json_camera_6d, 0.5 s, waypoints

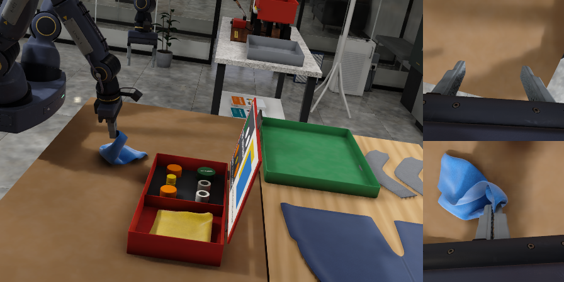R -304 -23 1553, -2 83 56, -8 56 -82, 2. L -271 -298 1925, -10 97 21, -98 -6 -19, 80. Base. Camera 1573, 13 -91 -39
{"right": {"position": [-0.304, -0.023, 1.553], "rotation": [0.997, 0.057, -0.057, -0.079, 0.560, -0.825], "gripper": 0.002}, "left": {"position": [-0.271, -0.298, 1.925], "rotation": [0.177, 0.228, -0.957, -0.979, -0.055, -0.195], "gripper": 0.080}, "base": [0.000, 0.000, 0.000]}

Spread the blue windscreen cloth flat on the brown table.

{"right": {"position": [-0.321, 0.078, 1.516], "rotation": [0.990, 0.144, -0.010, -0.096, 0.607, -0.789], "gripper": 0.000}, "left": {"position": [-0.283, -0.251, 1.811], "rotation": [0.139, 0.264, -0.955, -0.984, -0.070, -0.162], "gripper": 0.080}, "base": [0.000, 0.000, 0.000]}
